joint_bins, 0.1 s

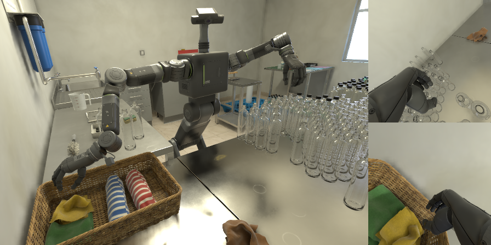R joints 70 92 -113 73 27 -60 116, 211 -846 129, -13 -43 -89, 0 -90 43, 26, tips 15 26 124, 21 67 125, 4 68 125, -12 68 121, -27 70 109. L joints 127 55 -109 119 85 -65 52, 439 180 393, 0 0 -100, -96 27 0, 31, tips 15 -24 124, 21 -70 125, 4 -70 125, -12 -71 121, -27 -72 110. Torso joints 363. Base. Camera 946 -806 604, -77 51 -38, 57 82 -4

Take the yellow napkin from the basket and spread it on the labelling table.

127 130 129 128 128 135 120 72 128 128 128 128 128 128 128 128 128 128 128 128 128 128 128 128 128 128 128 128 128 128 82 128 128 128 128 128 128 128 128 128 128 128 128 128 128 128 128 128 128 128
